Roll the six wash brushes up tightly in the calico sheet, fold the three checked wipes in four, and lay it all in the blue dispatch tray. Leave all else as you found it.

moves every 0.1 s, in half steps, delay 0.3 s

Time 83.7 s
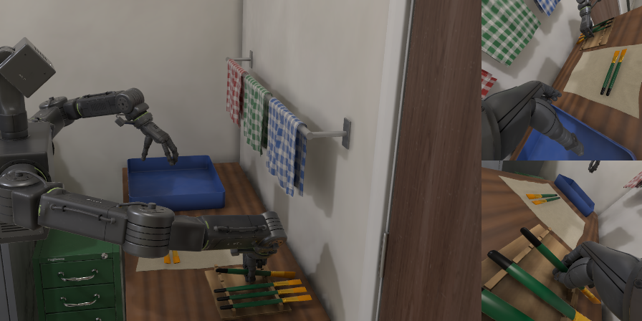C519 R512689568500600500477500597000t513538603i519542605m504540604r492534550l483533545e459629509 L441651676500600500406500533081t513510603i518411604m503410605r489410602l476412586e353625714

R496480498l500501499
R496478500500502500500r500501499
R495476502r500501499l500501499
R492474503501506498500t501511495i498493497m500496497
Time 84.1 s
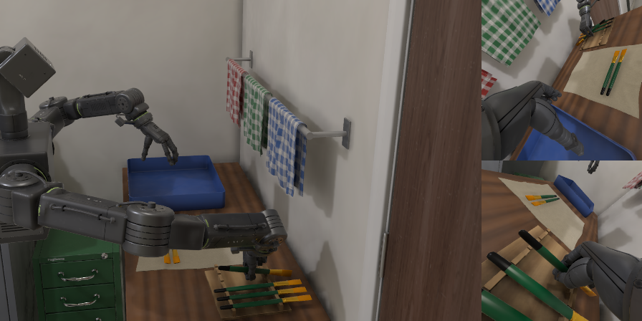C519 R512688569500600500477500597000t513538603i519542605m504540604r492534548l482534544e459628509 L441651676500600500406500533081t513510603i518411604m503410605r489410602l476412586e353625714

R491472505501508498500t500506498i499495499m500498499r500501499
R488470506500510500500t501504498m500499499
R488470507500512500500
R488470507500512500500t501505498
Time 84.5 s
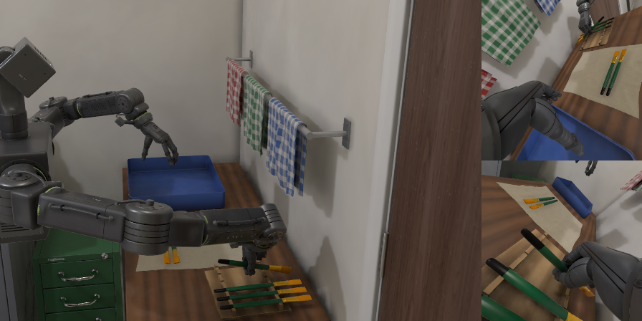C519 R512684569500600500478500598000t512538603i519542605m505541604r492535547l482535543e458626508 L441651676500600500406500533081t513510603i518411604m503410605r489410602l476412586e353625714

R488474507500510500500
R490480506502508501500
R492486503502506501500r500500501
R496492500
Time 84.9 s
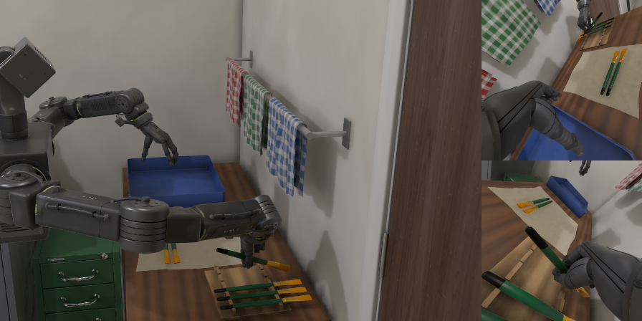C519 R510680570500600500484500599000t513537603i520542605m505541604r492536547l482535543e457623505 L441651676500600500406500533081t513510603i518411604m503410605r489410602l476412586e353625714

hold
hold
hold
R496500498t501506498m500497499r499501499
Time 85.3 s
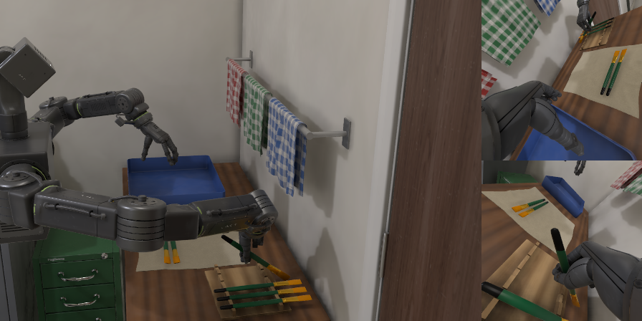C519 R509677571500600500488500599000t513536603i520542605m505541604r492535548l482535543e456622503 L441651676500600500406500533081t513510603i518411604m503410605r489410602l476412586e353625714

R496504498t501507498e499492502
R493508497498498499500e503496504
R492512494498496499500
R488518492498494499500t501508497
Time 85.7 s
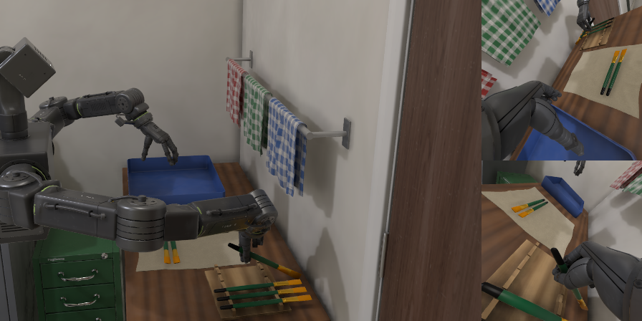C519 R509677571500600501488499599000t513536603i520542605m505541604r491536547l482535543e456622503 L441651676500600500406500533081t513510603i518411604m503410605r489410602l476412586e353625714

R487522489500494500500m500497498
R487524489500494500500i498494498
R487522489500494500500
R486522491500494500500
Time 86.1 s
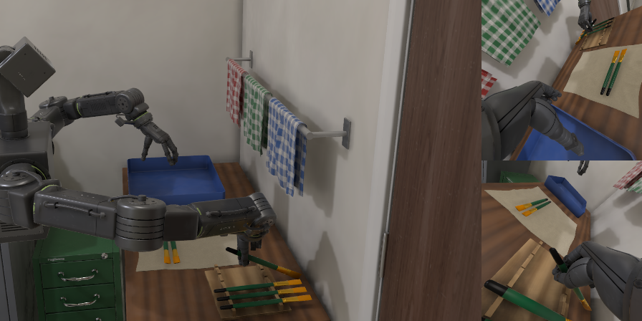C519 R508679570500600500486500599000t513537604i520542605m505541604r491536547l482535543e456622503 L441651676500600500406500533081t513510603i518411604m503410605r489410602l476412586e353624714

R486522491500494500500t501506498i499495498m500498499
R486522491500492500500
R486520491500492500500
R488518492500492500500i499497499
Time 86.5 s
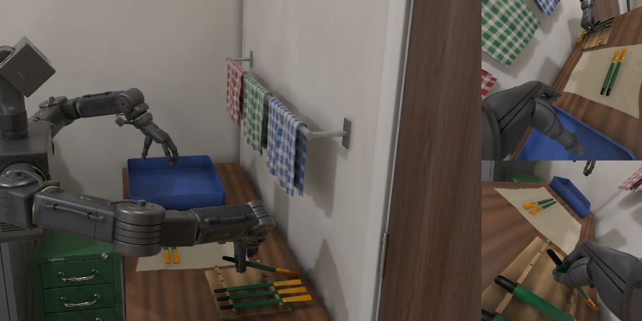C519 R506683569500600500483500599000t513537604i520542605m505541604r491536547l482535543e456624502 L441651676500600500406500533081t513510603i518411604m503410605r489410602l476412586e353624714

R488518492
R490516493500496500500m500497499
R489516495t501507497
R491512496t501508497
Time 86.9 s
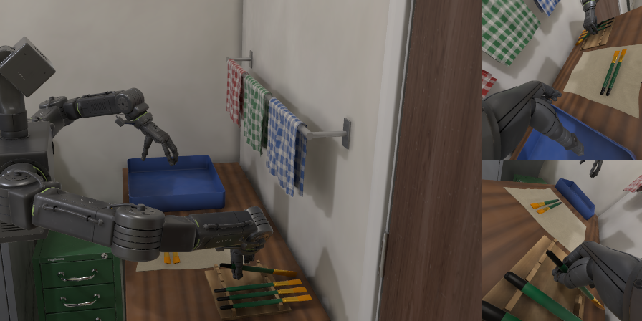C519 R504687567500600500478500598000t513536604i520541605m505541604r491536547l482535543e455626501 L441651676500600500406500533081t513510603i518411604m503410605r489410602l476412586e353624714

R493512497
R495508497t500504498i499499499m500499499r500500501l500500501
Rt500500499i500502500m500502500r500499502l500499503
Rt500492501i500508501m500509501r501498507l501498506
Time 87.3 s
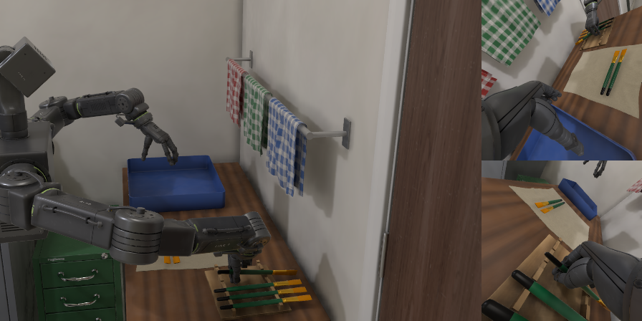C519 R503690567500600500477500597000t513537604i520541605m505541605r491536547l482535543e455627500 L441651676500600500406500533081t513510603i518411604m503410605r489410602l476412586e353624714

R498500499i501508501r500499504l500499504
Ri501508500
Ri501507500m500502500r500500502l500500501
hold
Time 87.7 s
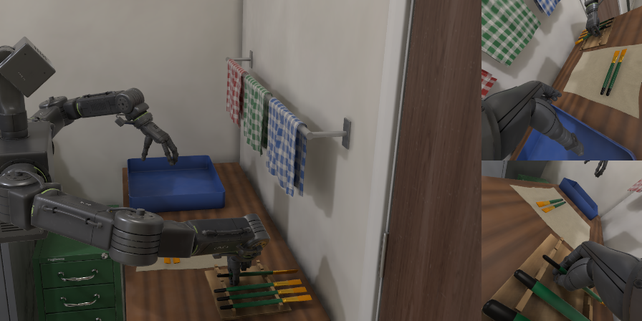C519 R502690567500600500477500597000t512532604i519543606m505546605r492535552l482533547e455628500 L441651676500600500406500533081t513510603i518411604m503410605r489410602l476412586e353624714

Ri500502499l501500501
Rr500500501l501500501
Rt500498500i500501500m500502500
Ri500502500r500499501l500500501
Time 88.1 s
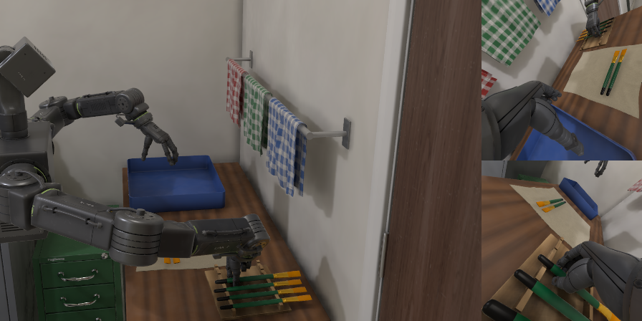C519 R502691566500600500477500597009t513529605i520551606m505550605r492534554l482533549e455628500 L441651676500600500406500533081t513510603i518411604m503410605r489410602l476412586e353624714

Rt500498500m500502500
hold
Rt500498500i500502500m500502500
Rt500497500i500503500m500503500
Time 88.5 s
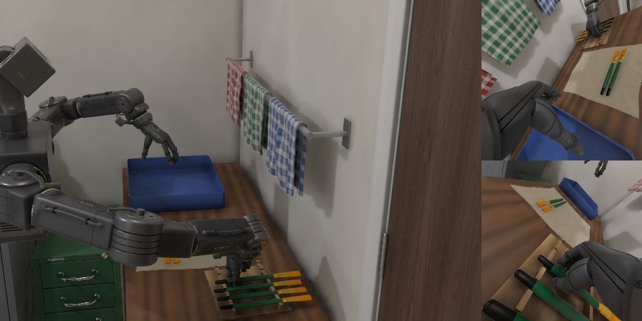C519 R502691567500600500477500597012t513527605i520551605m505552605r492534555l482533550e455628500 L441651676500600500406500533081t513510603i518411604m503410605r489410602l476412586e353624714

Rm500502500
hold
Rt500498500i500502500m500502500
R498498499t500498500i500502500
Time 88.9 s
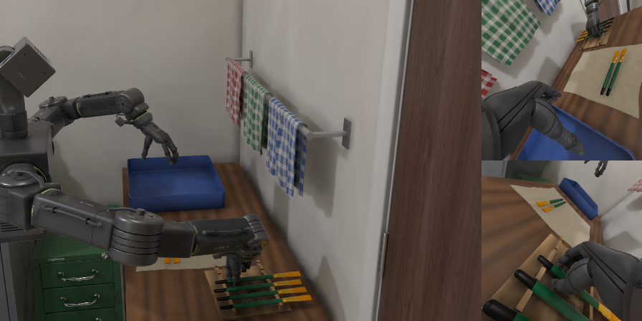C519 R502691567500600500477500597017t513525605i520554605m505554605r492534555l482533550e455628500 L441651676500600500406500533081t513510603i518411604m503410605r489410602l476412586e353624714

Rm500502500
hold
R498496499
R498494499
R498492499
R498492499
R498492499
R498492499
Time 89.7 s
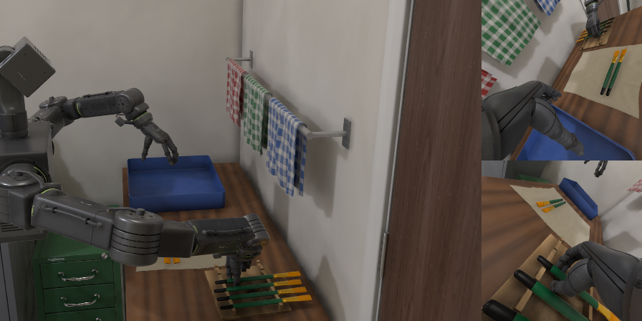C519 R502690567500600500477500597022t512522605i520557605m505557605r492534555l482533550e455627500 L441651676500600500406500533081t513510603i518411604m503410605r489410602l476412586e353624714

hold
hold
hold
hold
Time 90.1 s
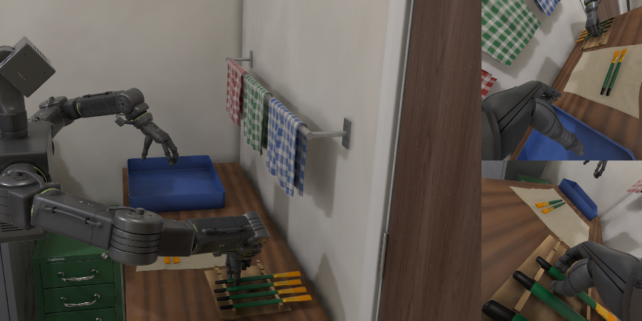C519 R502689567500600500477500597022t512522605i520557605m505557605r492534555l482533550e455627500 L441651676500600500406500533081t513510603i518411604m503410605r489410602l476412586e353624714

R501498498
R506498501
R514498502
R522498506e514498527
R529500505
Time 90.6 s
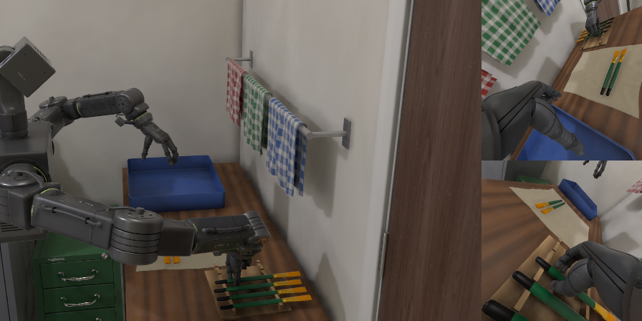C519 R503689566500600500477500597022t512522605i520557605m505557605r492534555l482533550e455627500 L441651676500600500406500533081t513510603i518411604m503410605r489410602l476412586e353624714

R534498508501498498500
R539500507
R539498507
R537498507
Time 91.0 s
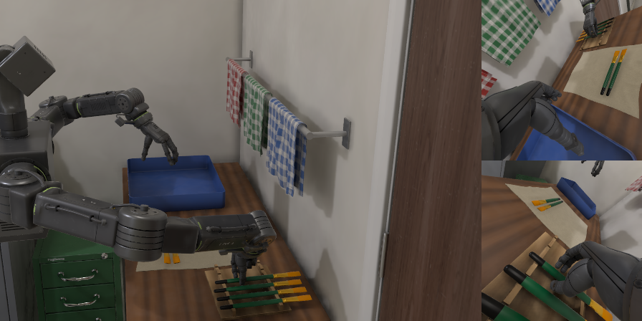C519 R506689567500600500477500597022t512522605i520557605m505557605r492534555l482533550e456627503 L441651676500600500406500533081t513510603i518411604m503410605r489410602l476412586e353624714

R532498507
R524498505
R516498503
hold
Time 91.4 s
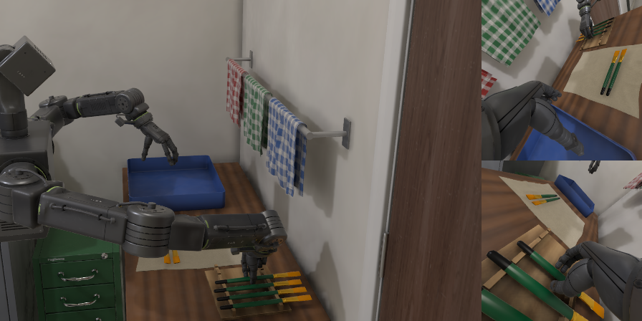C519 R513689569500600500476500597022t512522605i520557605m505557605r492534555l482533550e459628509 L441651676500600500406500533081t513510603i518411604m503410605r489410602l476412586e353624714

R503498499
hold
hold
hold
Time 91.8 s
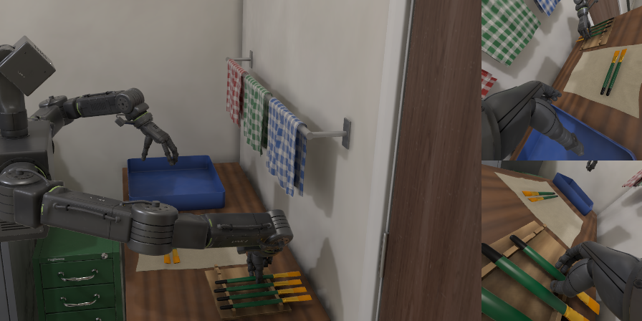C519 R516689569500600500476500597022t512522605i520557605m505557605r492534555l482533550e460629514 L441651676500600500406500533081t513510603i518411604m503410605r489410602l476412586e353624714

Rt500506500i500495500m500495500
hold
Rt500506500i500495500m500495500
Rt500505500i500495500m500495500
Rt500501500m500495500
Rt500504498i499498499m500498499
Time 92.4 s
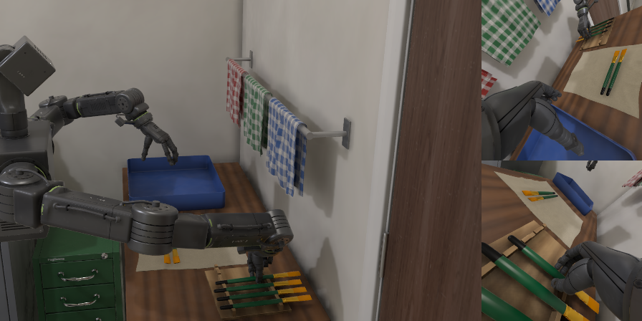C519 R516689569500600500476500597014t512527605i520553605m505553605r492534555l482533550e460629514 L441651676500600500406500533081t513510603i518411604m503410605r489410602l476412586e353624714

Rt501509497i499497499m500498498r500500498l500500498
Ri499498499
Rt501509498i499496499m499497499r500500497l501500498
Rm499496499l501500498
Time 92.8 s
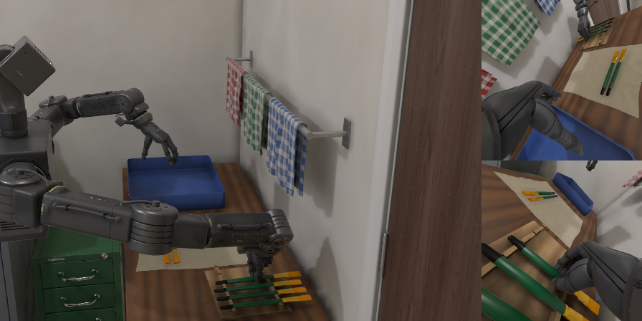C519 R516689570501600500476500597011t512527605i520551605m506550606r492534555l482533550e460629514 L441651677500600500406500533081t513510603i518411604m503410605r489410602l476412586e353624714

Rr500500498
Rm500496498r500500498l500500498
hold
Rr500500498l500500498
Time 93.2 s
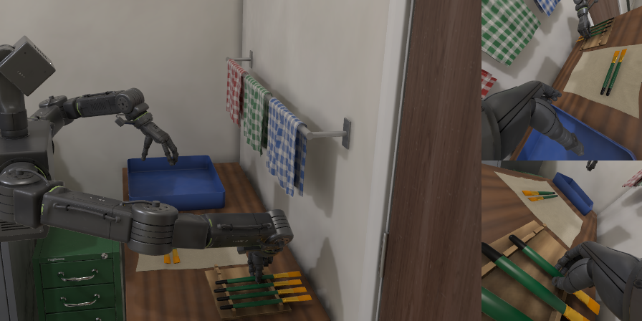C519 R516689569500600500476500597010t513529605i520551606m505551605r492533552l482533547e460629514 L441651676500600500406500533081t513510603i518411604m503410605r489410602l476412586e353624714

hold
hold
hold
R498496499m500497499r500501499l500501499
R498494499
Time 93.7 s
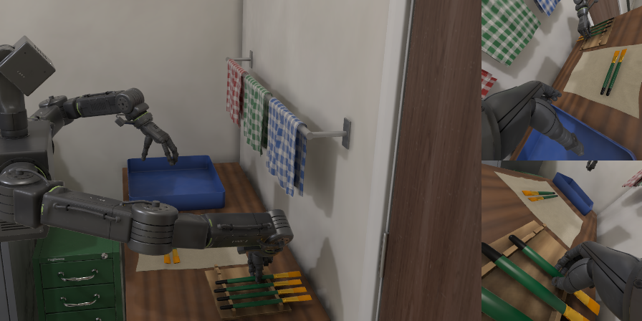C519 R516689569500600500476500597010t513528605i520551606m505551605r492533550l482533544e460629514 L441651676500600500406500533081t513510603i518411604m503410605r489410602l476412586e353624714

R498490499
R496488498
R496486498499502502500t500507498i500496499m500496499r499501499
R496486498
R496484500499504502500t499503499i500496499
R493482501502504501500t500502499i500498499r500501500
